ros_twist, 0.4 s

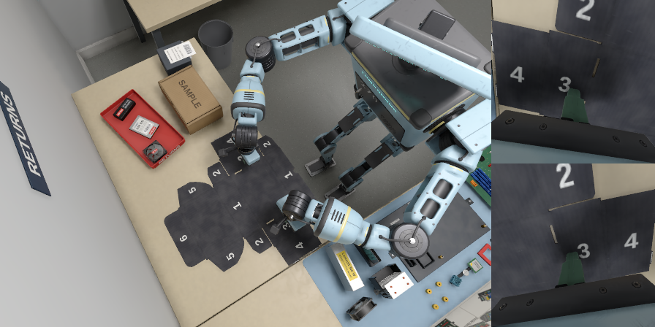R 570 -110 835, 1 0 -100, 4 -100 0, 0. L 555 162 835, 2 1 -100, 4 -100 0, 0. Base. Camera 789 270 1958, -18 -31 -94, -87 50 0

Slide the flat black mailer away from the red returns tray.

right_twist: {linear: {x: -0.132, y: -0.007, z: -0.001}, angular: {x: 0.00, y: 0.00, z: 0.00}}
right_gripper: {position: 0.000}
left_twist: {linear: {x: -0.131, y: -0.007, z: 0.000}, angular: {x: 0.01, y: 0.01, z: -0.02}}
left_gripper: {position: 0.000}
cmd_vel: {linear: {x: 0.000, y: 0.000}, angular: {z: 0.000}}
